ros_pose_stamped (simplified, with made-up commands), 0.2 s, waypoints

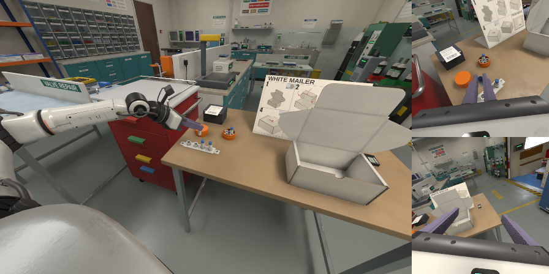R 398 -371 329, 92 10 -38, -6 -92 -39, 128. L 552 371 108, 77 -29 -58, -35 -94 0, 13. Base. Head 35 36. Camera 141 49 427, 67 46 -58, 57 -82 0
right_pose: {position: {x: 0.3976, y: -0.3708, z: 0.3292}, orientation: {x: -0.819, y: 0.135, z: -0.538, w: 0.148}}
right_gripper: {position: 0.1280}
left_pose: {position: {x: 0.5517, y: 0.3705, z: 0.1084}, orientation: {x: 0.874, y: -0.156, z: 0.453, w: 0.082}}
left_gripper: {position: 0.0134}
base: {forward: 0.0000, left: 0.0000, turn_left: 0.000}
head: {pan: 0.604, tilt: 0.625}

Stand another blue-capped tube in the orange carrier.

right_pose: {position: {x: 0.3984, y: -0.3703, z: 0.3290}, orientation: {x: -0.819, y: 0.135, z: -0.538, w: 0.148}}
left_pose: {position: {x: 0.5987, y: 0.3531, z: 0.1103}, orientation: {x: 0.874, y: -0.150, z: 0.457, w: 0.077}}
left_gripper: {position: 0.0095}
